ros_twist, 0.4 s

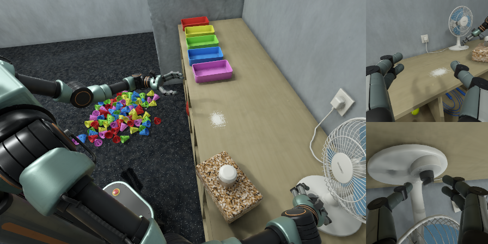R 535 -722 73, 76 -15 -64, 31 94 15, 55, tips 0 -36 146, 12 36 147, -12 36 147. L 667 -16 153, 35 -93 10, -90 -37 -22, 89, tips 0 54 146, 12 -52 147, -12 -52 147. Camera 111 -573 759, 47 46 -75, 64 -76 -7

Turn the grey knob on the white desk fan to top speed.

right_twist: {linear: {x: 0.049, y: -0.006, z: -0.038}, angular: {x: -0.02, y: -0.01, z: -0.01}}
right_gripper: {position: 0.047}
right_thumb: {thumb_x: 0.000, thumb_y: 0.005, thumb_z: 0.001}
right_index: {index_x: 0.000, index_y: -0.010, index_z: 0.000}
right_middle: {middle_x: 0.000, middle_y: -0.010, middle_z: 0.000}
left_twist: {linear: {x: 0.000, y: 0.000, z: 0.000}, angular: {x: 0.00, y: 0.00, z: 0.00}}
left_gripper: {position: 0.089}
left_thumb: {thumb_x: 0.000, thumb_y: 0.000, thumb_z: 0.000}
left_index: {index_x: 0.000, index_y: 0.000, index_z: 0.000}
left_middle: {middle_x: 0.000, middle_y: 0.000, middle_z: 0.000}
